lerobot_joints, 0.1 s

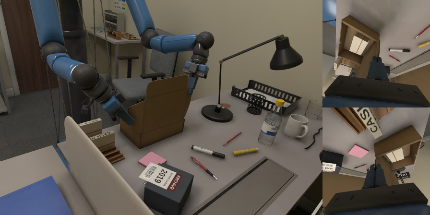R joints 9 11 88 38 -85 -69, 573 -159 141, 31 56 -76, -87 49 0, 6. L joints 0 28 79 25 -100 -72, 622 128 196, 10 -41 -91, 97 23 1, 2. Torso joints 731. Base. Camera 1100 -625 566, -57 68 -46, 73 67 10
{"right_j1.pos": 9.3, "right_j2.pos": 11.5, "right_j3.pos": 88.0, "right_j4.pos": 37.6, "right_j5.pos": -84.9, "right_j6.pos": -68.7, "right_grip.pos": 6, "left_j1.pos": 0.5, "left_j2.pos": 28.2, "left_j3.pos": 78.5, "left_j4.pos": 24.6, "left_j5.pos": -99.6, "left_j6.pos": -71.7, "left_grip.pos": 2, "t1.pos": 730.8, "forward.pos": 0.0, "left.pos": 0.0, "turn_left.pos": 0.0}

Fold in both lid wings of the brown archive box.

{"right_j1.pos": 7.5, "right_j2.pos": 7.1, "right_j3.pos": 93.8, "right_j4.pos": 34.3, "right_j5.pos": -79.7, "right_j6.pos": -59.1, "right_grip.pos": 0, "left_j1.pos": -0.2, "left_j2.pos": 25.3, "left_j3.pos": 83.1, "left_j4.pos": 23.1, "left_j5.pos": -97.5, "left_j6.pos": -62.5, "left_grip.pos": 0, "t1.pos": 730.9, "forward.pos": 0.1, "left.pos": 0.0, "turn_left.pos": 0.0}
